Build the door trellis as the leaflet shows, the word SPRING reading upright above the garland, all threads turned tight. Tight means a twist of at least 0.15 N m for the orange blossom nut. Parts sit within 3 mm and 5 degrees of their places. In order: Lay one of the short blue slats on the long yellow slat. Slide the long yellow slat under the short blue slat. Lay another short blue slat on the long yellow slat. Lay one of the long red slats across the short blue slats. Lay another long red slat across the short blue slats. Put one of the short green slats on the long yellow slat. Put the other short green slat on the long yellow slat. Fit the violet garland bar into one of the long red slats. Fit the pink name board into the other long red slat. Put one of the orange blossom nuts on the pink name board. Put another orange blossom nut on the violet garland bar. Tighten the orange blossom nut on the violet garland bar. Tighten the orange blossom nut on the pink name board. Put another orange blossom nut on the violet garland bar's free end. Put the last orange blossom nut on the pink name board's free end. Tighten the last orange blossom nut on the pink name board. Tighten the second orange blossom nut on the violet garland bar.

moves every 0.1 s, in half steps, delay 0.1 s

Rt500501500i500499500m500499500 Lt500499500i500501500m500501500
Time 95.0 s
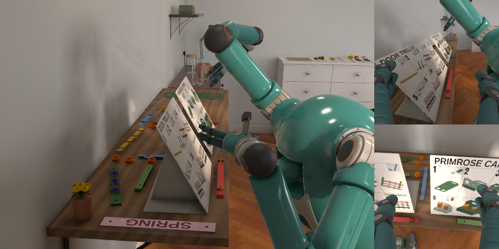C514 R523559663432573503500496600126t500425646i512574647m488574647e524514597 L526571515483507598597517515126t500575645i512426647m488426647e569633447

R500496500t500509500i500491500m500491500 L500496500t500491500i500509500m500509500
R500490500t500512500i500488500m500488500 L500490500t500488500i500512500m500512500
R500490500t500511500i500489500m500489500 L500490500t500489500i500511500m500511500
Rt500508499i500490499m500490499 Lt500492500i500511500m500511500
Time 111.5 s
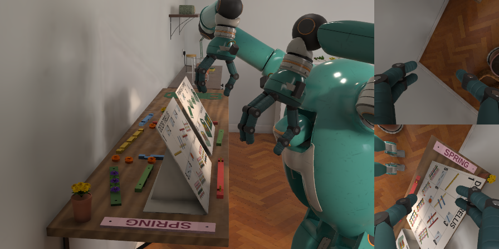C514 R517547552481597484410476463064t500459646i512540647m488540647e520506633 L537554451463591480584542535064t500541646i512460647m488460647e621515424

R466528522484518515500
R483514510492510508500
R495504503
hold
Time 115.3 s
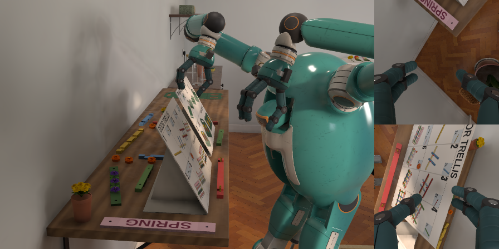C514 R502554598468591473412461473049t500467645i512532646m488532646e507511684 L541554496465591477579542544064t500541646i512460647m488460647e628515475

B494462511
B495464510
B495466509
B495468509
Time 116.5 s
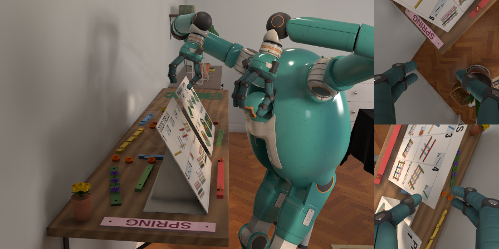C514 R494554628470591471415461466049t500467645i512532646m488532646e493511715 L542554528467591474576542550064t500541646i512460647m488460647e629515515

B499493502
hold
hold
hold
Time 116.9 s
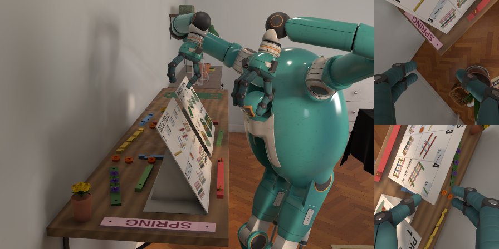C514 R494554630470591471415461466049t500467645i512532646m488532646e492511717 L542554531467591474576542550064t500541646i512460647m488460647e629515519

hold
hold
R484496515501500498500
R464492530504500495500
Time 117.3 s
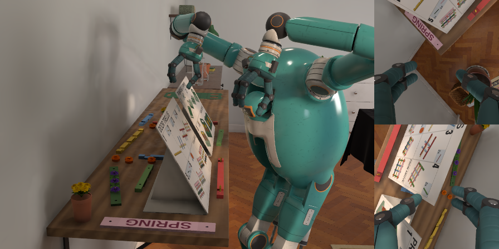C514 R494554630470591471415461465049t500467645i512532646m488532646e492511717 L542554530467591474576542550064t500541646i512460647m488460647e629515518

R444488547507500494500
R424488560510502492500
R414502564512506488500
R412524559513510486500
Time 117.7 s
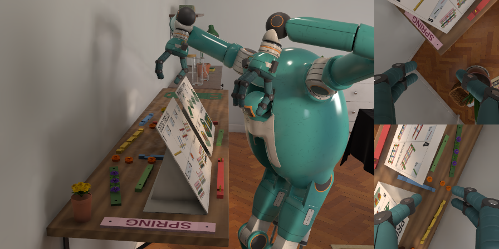C514 R480552641475594477412468464049t500467645i512532646m488532646e493514725 L542554530467591474576542550064t500541646i512460647m488460647e629515519

R425558540512518483500e494520504
R443584518510524483500
R466600493509526484500
R483608479508526486500
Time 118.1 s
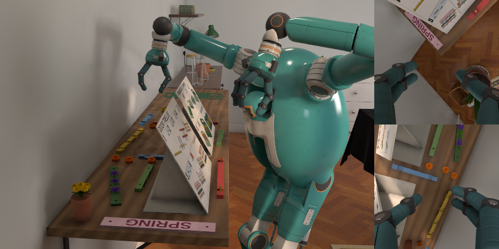C514 R466566648486598487405483475049t500467645i512532646m488532646e492519727 L542554530467591474576542550064t500541646i512460647m488460647e629515519

R494610471508526488500
R500608467505526489500
R501608463505526489500
R501608463507524490500e481546445
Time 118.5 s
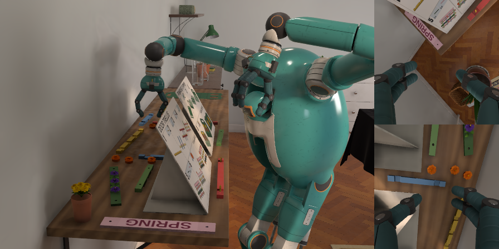C514 R464590642494600495400493494049t500467645i512532646m488532646e486529718 L542554530467591474576542550064t500541646i512460647m488460647e629515519

R502606470506522492500e485544451
R502596477505518494500
R502578486
R501550494500504500500
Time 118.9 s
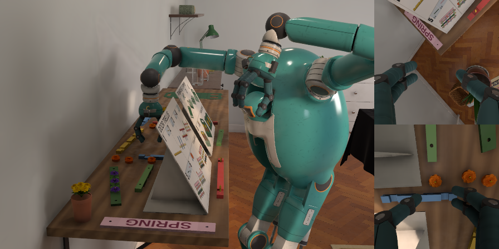C514 R465612636500600500400500509049t500467645i512532646m488532646e482540707 L542554530467591474576542550064t500541646i512460647m488460647e629515518

R500526500
R500508500
hold
hold
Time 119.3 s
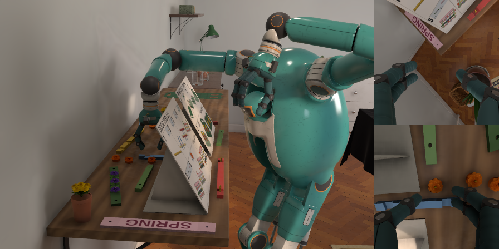C514 R465617635500600500401500510049t500467645i512532646m488532646e482543705 L542554530467591474576542550064t500541646i512460647m488460647e629515518

R500514500
R503532499500498500500
R503548499
R501554498
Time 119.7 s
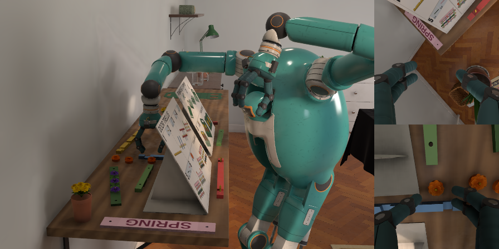C514 R465622635500600500400500510049t500467645i512532646m488532646e482545705 L542554530467591474576542550064t500541646i512460647m488460647e629515518

R501548498
R502534501
R500516500
R500506500
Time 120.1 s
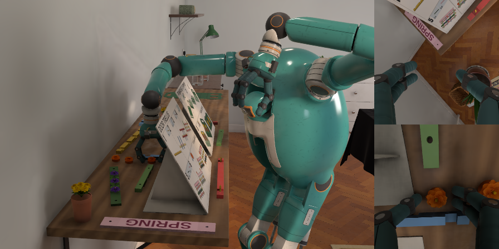C514 R465631635500600500400500509049t500467645i512532646m488532646e482551704 L542554530467591474576542550064t500541646i512460647m488460647e629515518

hold
hold
R500502500
R500504500
R500504500
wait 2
R500500500t500508500i500492500m500492500
R500496500t500511500i500489500m500489500
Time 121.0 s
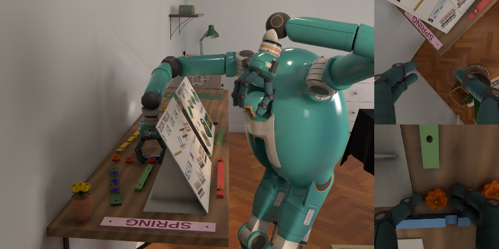C514 R465632635500600500400500509049t500467645i512532646m488532646e482551703 L542554530467591474576542550064t500541646i512460647m488460647e629515518

R500494500t500511500i500489500m500489500
Rt500504500i500497500m500497500
Rt500515495i500489497m500489497
Rt500502500i500498500m500498500
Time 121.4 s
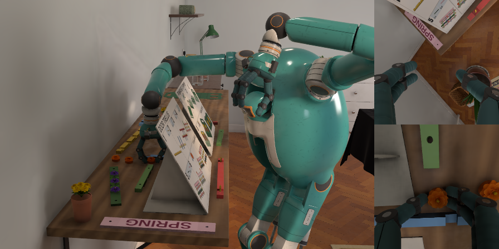C514 R465631635500600500400500509028t500477645i512522646m488522646e482551704 L542554530467591474576542550064t500541646i512460647m488460647e629515518

Rt500509497i500492498m500492498
Rt500518493i500485495m500484495
Rt500525489i500481493m500480493
R500498500t500522490i500483494m500482494
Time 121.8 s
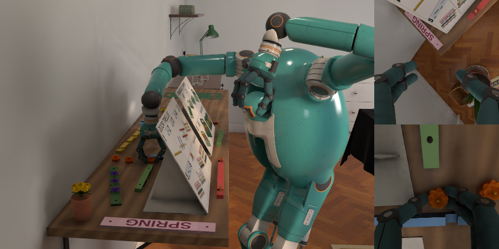C514 R465631635500600500400500510023t500480644i512520646m488520646e482551704 L542554530467591474576542550064t500541646i512460647m488460647e629515518

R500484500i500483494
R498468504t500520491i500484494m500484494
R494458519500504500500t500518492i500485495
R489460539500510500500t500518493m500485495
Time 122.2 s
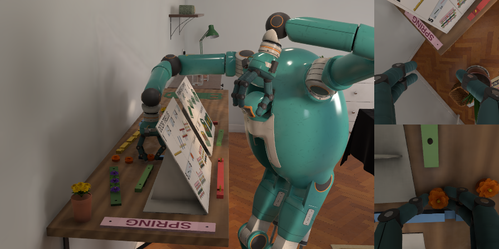C514 R465627635500600500400500510021t500481644i512520646m488520646e482549704 L542554530467591474576542550064t500541646i512460647m488460647e629515518

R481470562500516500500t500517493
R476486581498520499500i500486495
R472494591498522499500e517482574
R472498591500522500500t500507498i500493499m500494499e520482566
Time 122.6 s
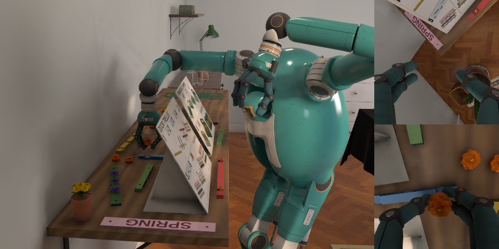C514 R461621648500600499402500520004t500491641i512512643m488511643e484544717 L542554530467591474576542550064t500541646i512460647m488460647e629515518

R476508577500518500500t500485507i500510505m500511505
R485516552501512498500i500511505
hold
hold
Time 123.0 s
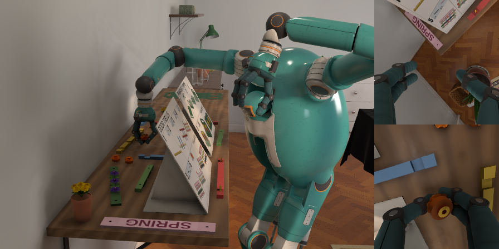C514 R457622664500600499406500533010t500486644i512514645m488514646e487543728 L542554530467591474576542550064t500541646i512460647m488460647e629515519

R499500497
hold
R500500500
hold
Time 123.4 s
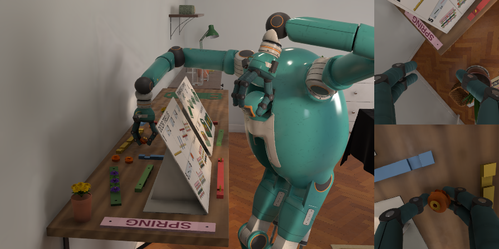C514 R456623664500600500406500534019t500481645i512518646m488518647e487543728 L542554530467591474576542550064t500541646i512460647m488460647e629515519

hold
R495502511
R489506524
R486508531
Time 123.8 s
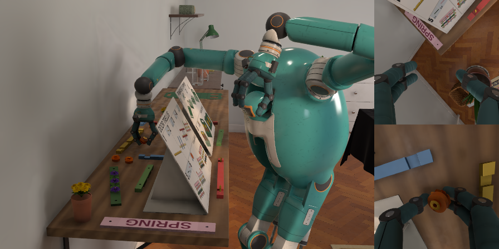C514 R456623666500600500406500534020t500481645i512518646m488518647e488543729 L542554530467591474576542550064t500541646i512460647m488460647e629515519

R486508531
R486508531
R486508531
R487510529
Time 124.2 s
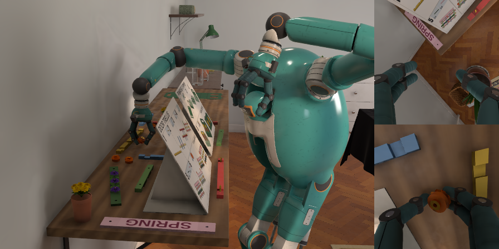C514 R452625673500600500406500534020t500481645i512518646m488518647e489543732 L542554530467591474576542550064t500541646i512460647m488460647e629515519

R488512527
R491514520502500501500
R495516511
R498512504
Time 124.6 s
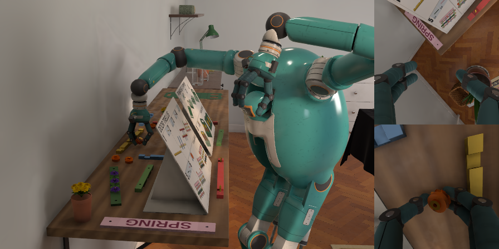C514 R450627678500600500406500534020t500481645i512518646m488518647e490544735 L542554530467591474576542550064t500541646i512460647m488460647e629515519

R499506502
hold
hold
Rt500488500
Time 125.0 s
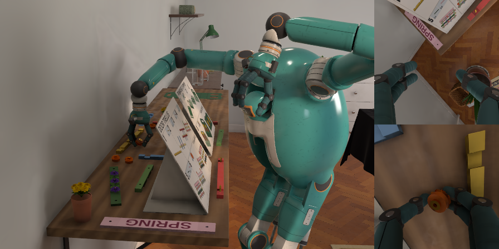C514 R450629678500600500406500534020t500481645i512518646m488518647e490545735 L542554530467591474576542550064t500541646i512460647m488460647e629515519

Rt500479501
Rt500479501
Rt500483500
hold
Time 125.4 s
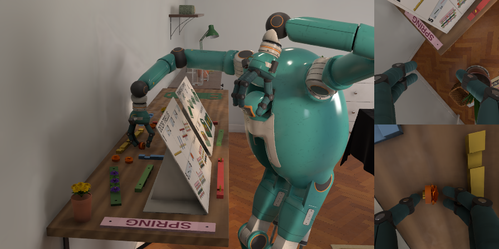C514 R450629678500600500406500534039t500461646i512518646m488518647e490545735 L542554530467591474576542550064t500541646i512460647m488460647e629515519

hold
hold
hold
hold
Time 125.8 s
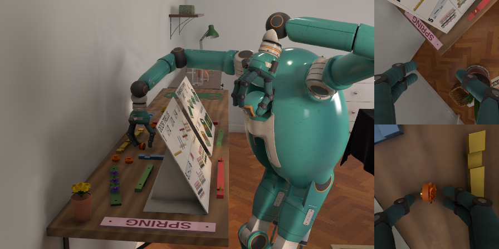C514 R450629678500600500406500534046t500455646i512518646m488518647e490545735 L542554530467591474576542550064t500541646i512460647m488460647e629515519

hold
R506494501
R513488501498500499500
R515490500
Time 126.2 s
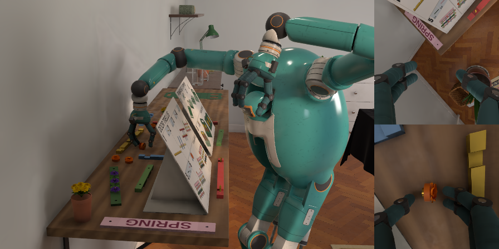C514 R451628678500600500406500534046t500455646i512518646m488518647e490544735 L542554530467591474576542550064t500541646i512460647m488460647e629515519

R515496496
R516498494
R516498494
R516496494
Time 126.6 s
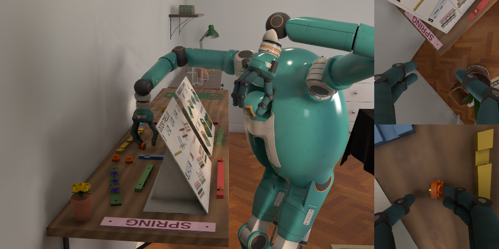C514 R454627678500600500406500534046t500455646i512518646m488518647e491543737 L542554530467591474576542550064t500541646i512460647m488460647e629515519

R515494496
R513490495
R511484496
R506474496
